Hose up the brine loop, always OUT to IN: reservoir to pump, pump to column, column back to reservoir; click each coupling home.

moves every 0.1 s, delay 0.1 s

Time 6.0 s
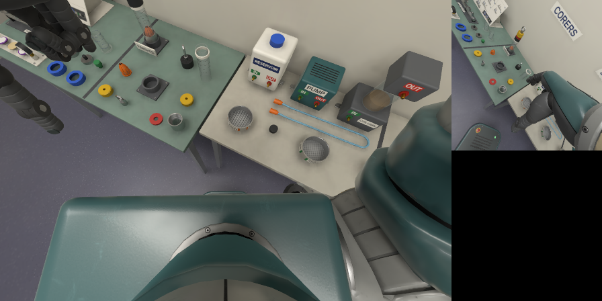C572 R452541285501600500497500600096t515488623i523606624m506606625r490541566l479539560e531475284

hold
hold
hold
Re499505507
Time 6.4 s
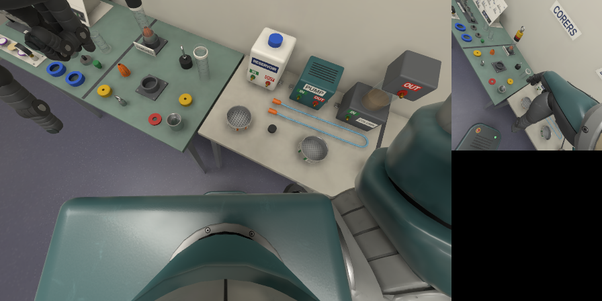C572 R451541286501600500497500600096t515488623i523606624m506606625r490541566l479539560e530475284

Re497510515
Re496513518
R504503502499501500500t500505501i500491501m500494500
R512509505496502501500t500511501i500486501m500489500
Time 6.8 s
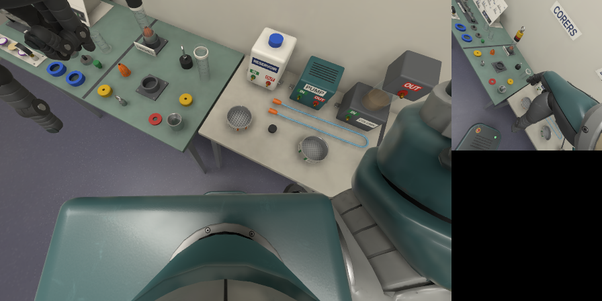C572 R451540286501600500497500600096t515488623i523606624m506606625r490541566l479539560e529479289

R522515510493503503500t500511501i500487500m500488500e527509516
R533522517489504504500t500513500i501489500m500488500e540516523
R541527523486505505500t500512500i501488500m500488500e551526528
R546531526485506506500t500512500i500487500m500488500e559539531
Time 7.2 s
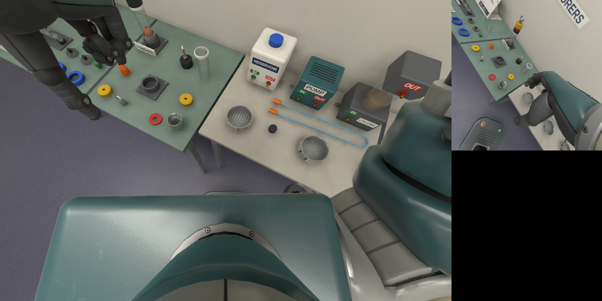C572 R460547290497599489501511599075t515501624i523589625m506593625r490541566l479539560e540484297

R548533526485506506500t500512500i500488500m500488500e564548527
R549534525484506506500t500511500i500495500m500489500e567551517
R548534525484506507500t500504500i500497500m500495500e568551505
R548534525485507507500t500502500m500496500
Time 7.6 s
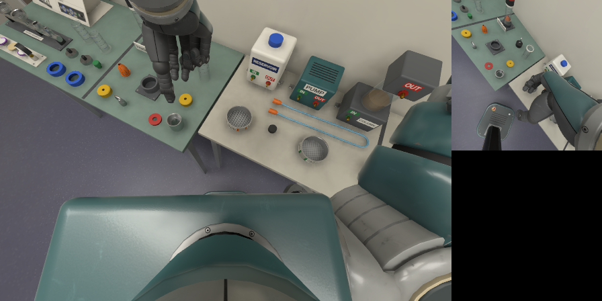C572 R480561301486593467508535593045t515516624i524575625m506577625r490541566l479539560e567503307

R548535525486507507500t500499500m500499500
R548535524487507508500t501514498i499492499m500492498r500500499l500500499
R549534523488508508500t500502500i500499500m500499500r500499500
R551533519490509508500t500510498i500496499m500496499r500500499e546536461
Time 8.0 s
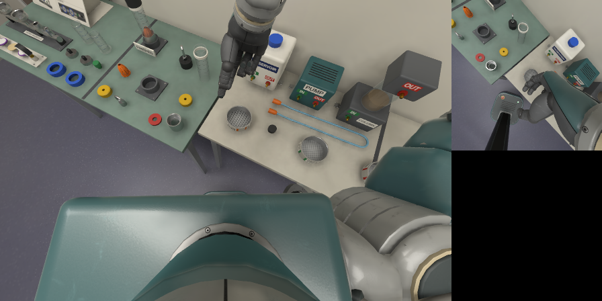C572 R501576312471581449511556582037t515520624i524572625m506572625r490540566l478539560e594526301

R553532515493510508500t499496501i500504501m500503501r500500501l501500500
R554531511496512507500
R555530508499514506500
R556529505502515505500i500501500
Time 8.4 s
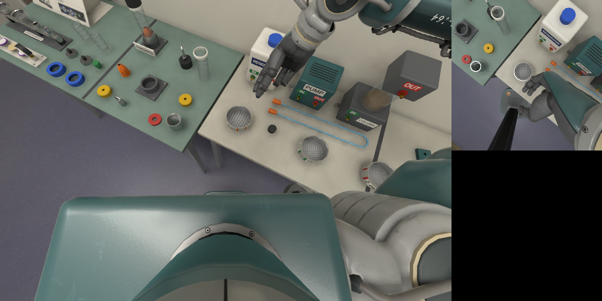C572 R523590319453570445515567572034t515523624i523572626m506572625r490540566l479539559e613540283

R557528500505516504500t500499500
R557527496508518503500
R557525492510520501500
R557524488511521498500
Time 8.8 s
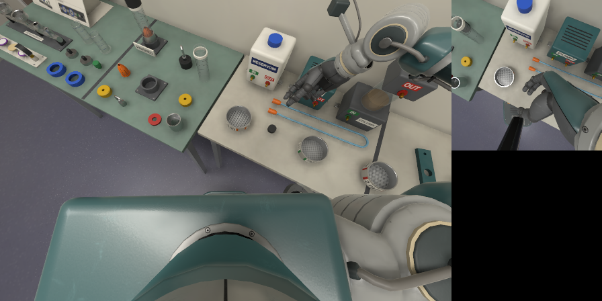C572 R547602321437568463528564571037t515521625i523573626m506573625r490540567l479539559e623548255

R557523485512521497500
R557522484513522496500
R556522483513522494500
R555521481513521493500
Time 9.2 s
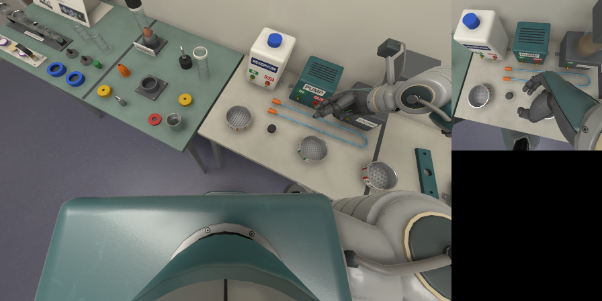C572 R572613317432574498552550569037t515521625i523573626m506573625r490540567l479539559e623547225

R553520478511519492500
R552519474509516491500
R551518471507512490500
R549516467505509490500
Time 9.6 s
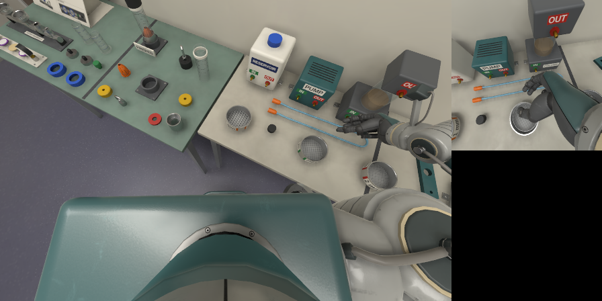C572 R597622309445578528575532558037t515521625i523573626m506573625r490540567l479539559e617544205

R546514463502505490500
R543512458500501489500e477508465
R540509455498498489500e480499473
R536506453497495490500
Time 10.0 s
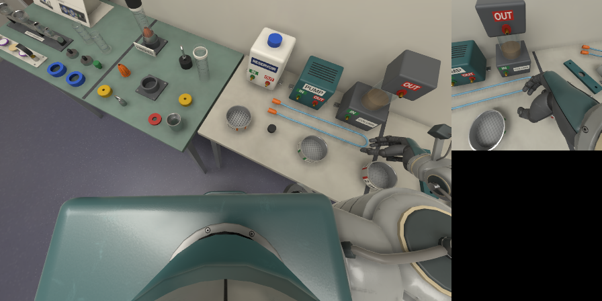C572 R619629294459584536583518553037t515521625i523573626m506573625r490540567l479539559e608544191

R533504453495492489500
R528503456495491490500
R525502457495490490500
R525503454494489489500
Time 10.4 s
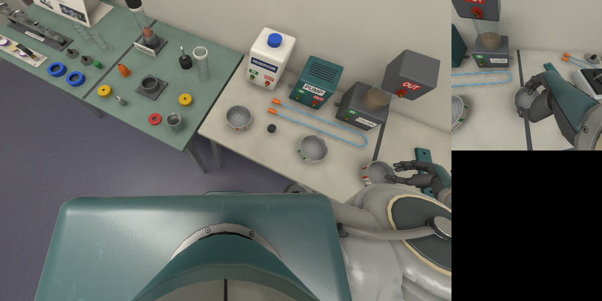C572 R633631276469591528580509559037t515521625i523573626m506573625r490540567l479539559e606526193

R527503449494488489500
R527504447495487488500
R526507449496488488500
R522515457497490490500
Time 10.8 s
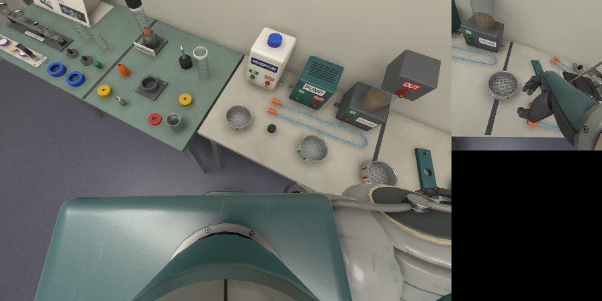C572 R647633251482597515568501574037t515521625i523573626m506573625r490540567l479539559e608514202

R516523468498493493500
R508525484499496496500
R502521496
R499512501
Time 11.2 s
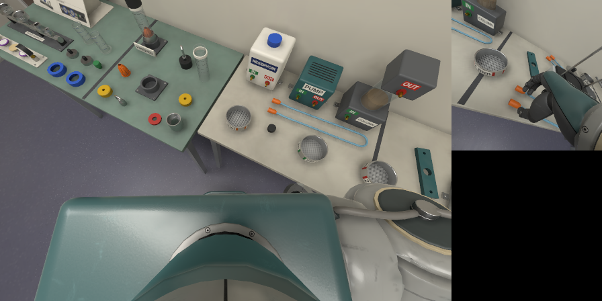C572 R655641236491599511559496581037t515521625i523573626m506573625r490540567l479539559e610523201

hold
hold
hold
hold
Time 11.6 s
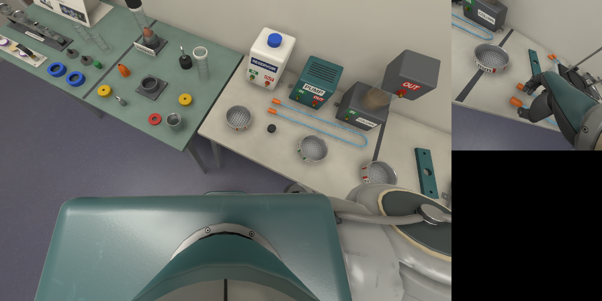C572 R655644236491599511558496581037t515521625i523573626m506573625r490540567l479539559e611525200

R501508502499500500500
R502516503
R503522504499500499500
R502523502
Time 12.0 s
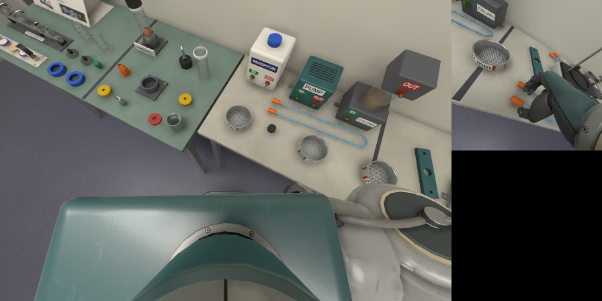C572 R656649237491599510559497581037t515521625i523573626m506573625r490540567l479539559e612528201

R500520501
R499515501
R498508502
R498504501499500500500
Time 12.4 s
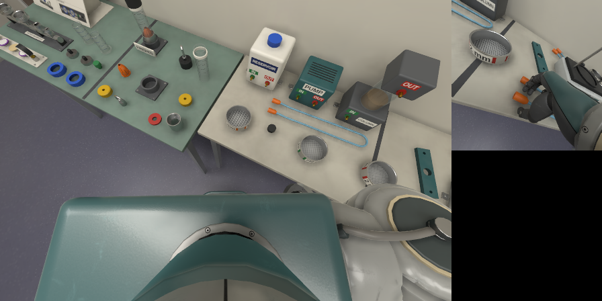C572 R657656237492599510559496581038t515520624i523573626m506573625r490540567l479539559e614536202

Rt501499500
hold
Rm500501500
R499501501
R499499501t501499501
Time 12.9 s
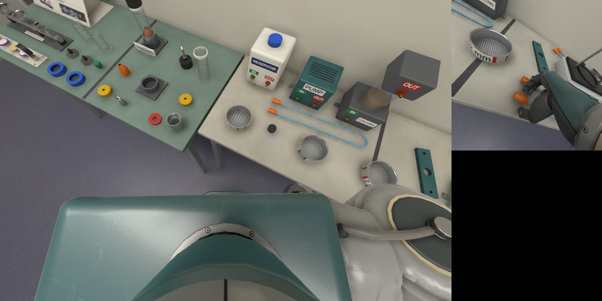C572 R657656237492599509559498581037t515521624i523573626m506572625r490540567l479539559e615536203

hold
hold
hold
R496499500t500506500i500494500m500495500
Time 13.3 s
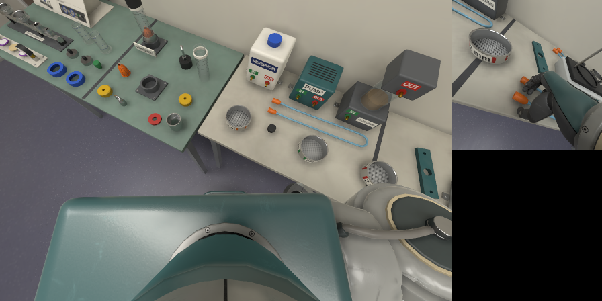C572 R657656237492599509559497581038t515520625i523573626m506573625r490540567l479539559e614536202

R494498500
R495498500500501500500t500506500i500494500m500495500
Rt500505500i500494500m500495500
Rt500505500i500494500m500495500
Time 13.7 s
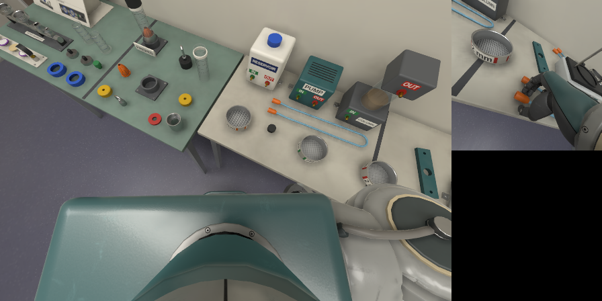C572 R656656236492599509559497581027t515526625i523568626m506569625r490540567l479539559e613535201

Rt500505500i500493500m500495500
Rt500505500i500493500m500495500
Rt500500499i500498499m500495500
Rt500500499m500495500
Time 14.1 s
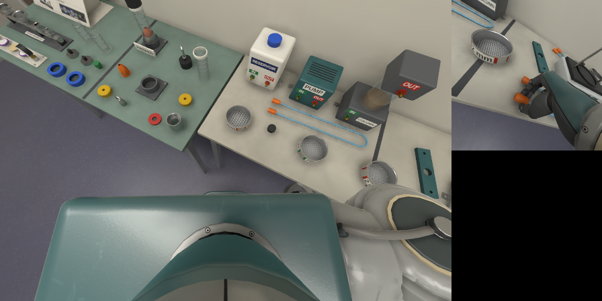C572 R656656237492599509559497581017t515530625i524561626m506562625r490540567l479539559e613535201

Rt500508498i499494498m500499499r500500499
Rt501518496i499491498m500497498r500500497l500501498
Rt502521494i499489497m500495497l500500497
Rt503518495m500493497r500500497
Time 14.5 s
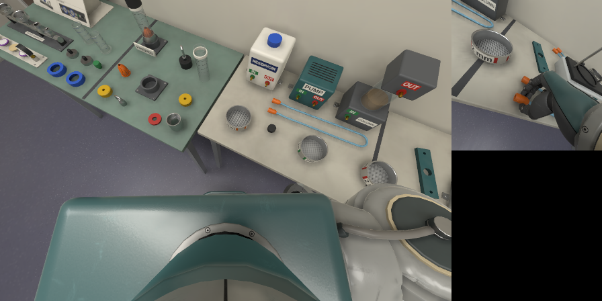C572 R656656236492599509559497581015t514531624i524560626m506561625r490540565l479539559e613535201

Rm500492496r500500497l501500498
Rt503518494i497489496r500500497l501501498
Rt503519494r500500497l501501498
R499499502m499492497r500500497l500500498
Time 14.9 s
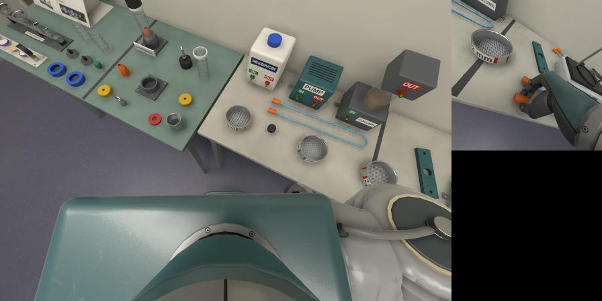C572 R656656236492599509559497581014t514531625i525559626m507561625r490540562l479539556e613535201

Rt504520493i498488496l500500498
Rr500501497l500500498
Rt504521493l500501498
Rm499491496
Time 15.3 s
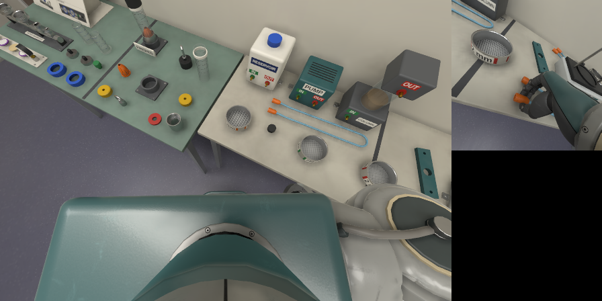C572 R656656237492599509559497581013t515532624i525560626m506561625r491540558l479540553e613535201

Rt504521493i497487496r499501499
R498494501t504522492l500501499
R498483501i497486495r499501499
R500470502500501499500t504523492r500501499e494478498
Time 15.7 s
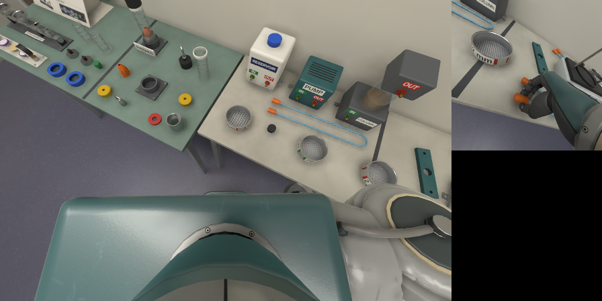C572 R655654237492599509559497581013t515532625i525559626m506560625r490542557l478541551e613534201

R503458505500504499500m500491496r500502499
R508450511500510499500t504524491
R514446519500516499500i496486495
R519445524500521499500
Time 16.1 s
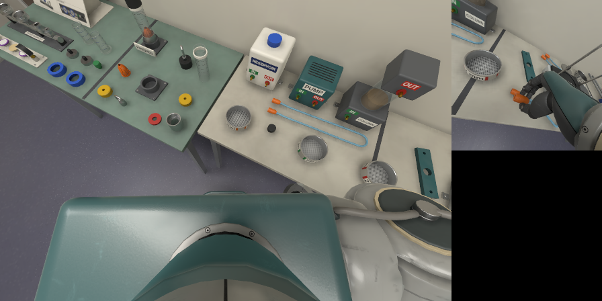C572 R659635240494599510567497574013t515532625i525559626m506560625r490543556l478542551e608520200

R521446527499524499500
R521447528499525498500
R521447528499526498500e489503483
R522447526499526499500e499496502
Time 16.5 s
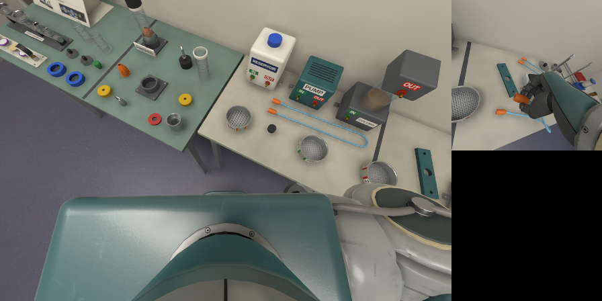C572 R668612251500600510589496545013t515532624i525560626m506560625r490543556l478542551e600510194

R523448528498525499500e507489518
R522448530498525499500e511488526
R522447529498525499500e513488531
R520446528498526500500e514490536
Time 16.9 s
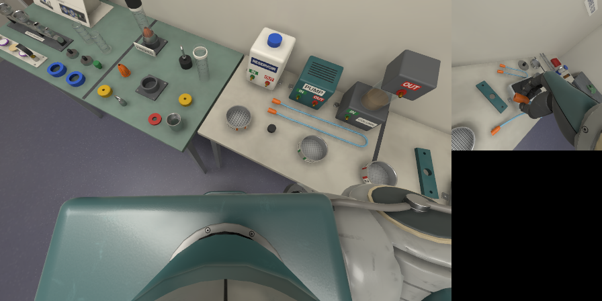C572 R679589263504600506600495509013t515532624i525560626m506560625r490543556l478542551e601506199

R516445529498527501500e515492541
R507446530499527505500
R496448530500528509500
R481453527502527514500
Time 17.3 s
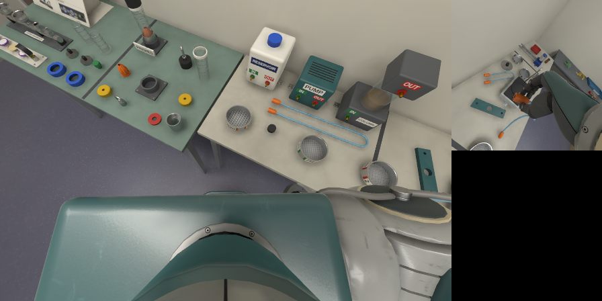C572 R684566275501600503595500468013t515532624i525560626m506560625r490543556l478542551e606501215

R467460522506524517500
R455468516509520519500t505524491i496485494
R446476511512517520500
R442484507514515520500
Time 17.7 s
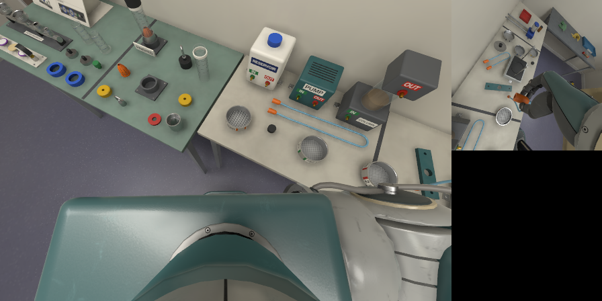C572 R668550285478596515575527439013t515532624i524560626m506560625r490543556l478542551e607498227

R440489504515512519500
R438491503516511519500
R437492503516511518500
R437494503517511517500
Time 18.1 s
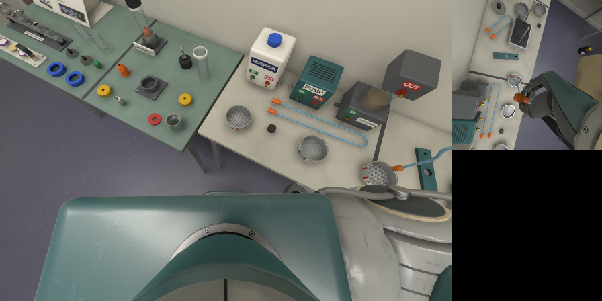C572 R642544289458581542550559437013t515532625i523560626m506560625r490543556l478542551e604498216

R437495504518511516500e493521459
R437497504519510516500e502540459
R437499505518508516500e508553463
R437506507516505515500e507552471
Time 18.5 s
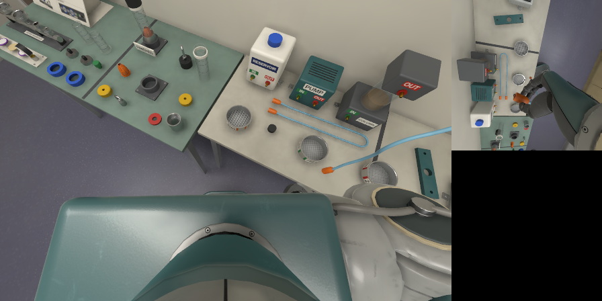C572 R615541292451555567525583450013t515532625i523560626m506560625r490543556l478542551e602507199

R438513509514502515500e502541478
R439521510511496515500e502532486
R443529510508491515500e506528495
R449538512504486515500e513523507
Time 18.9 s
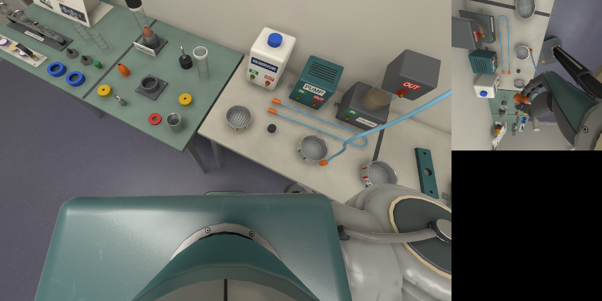C572 R589546296441531575505594465013t515532625i523560626m506560625r490543556l478542551e603525189

R454545512500481514500e520517521
R459549513497477512500e525508534
R462551514494475510500e530508548
R464552517492477506500
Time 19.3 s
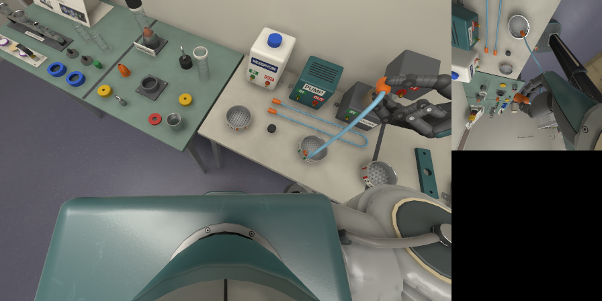C572 R569565300417517554496593464013t515532625i523560626m506560625r490543556l478542551e611531197

R466550522491480500500
R469547528491484492500t503524491
R472542534491489482500
R476537538492494475500
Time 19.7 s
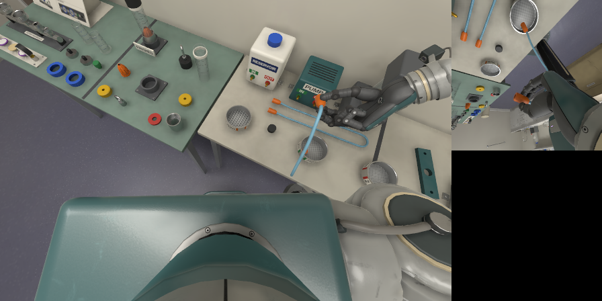C572 R555587308407527526512587452013t515532624i523560626m506560625r490543556l478542551e623538226

R480532541493498471500
R482528542495500469500e486536582
R482527542496501468500e476526581
R482527541496501468500e465519580
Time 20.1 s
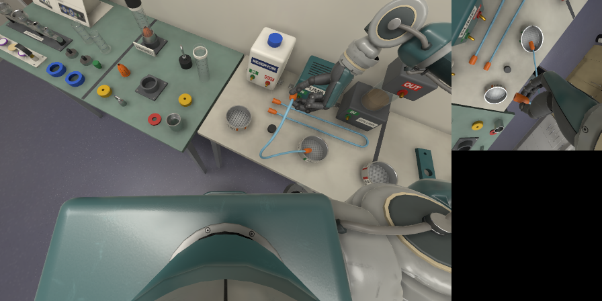C572 R547603326426565518548569446013t515532624i523560626m506560625r490543556l478542551e621555262

R481528540496501468500e456516576
R481529540496500468500e450507570
R481530540497500468500e442496566
R481533539497500469500e436484560
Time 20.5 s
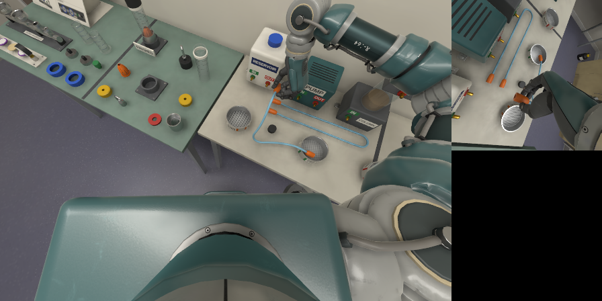C572 R541617343464592513573536443013t515532624i523560626m506560625r490543556l478542551e603561295

R482539537498500470500e428482553
R487543530499500475500e432490539
R493545519500500484500e449507522
R499540509500500493500e469517510
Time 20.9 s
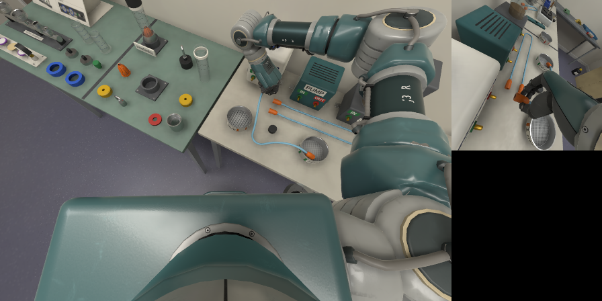C572 R536635357503599510582503443013t515532624i523560626m506560625r490543556l478542551e574557317

R501531502500500498500
R501519499
R500508498
hold
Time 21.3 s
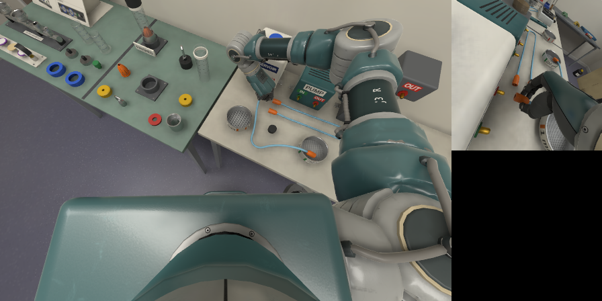C572 R536647359506599510582500442013t515532624i523560626m506560625r490543556l478542551e565563319

hold
hold
hold
hold
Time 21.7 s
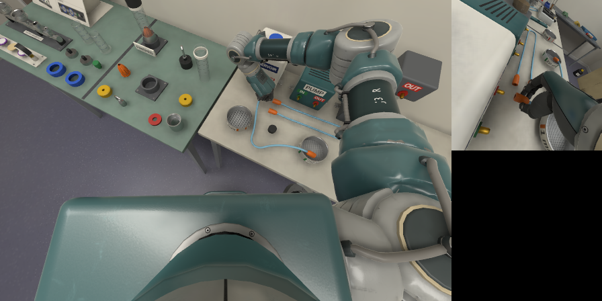C572 R536647359506599510582501443013t515532624i523560626m506560625r490543556l478542551e565563319

R499499498
hold
hold
hold
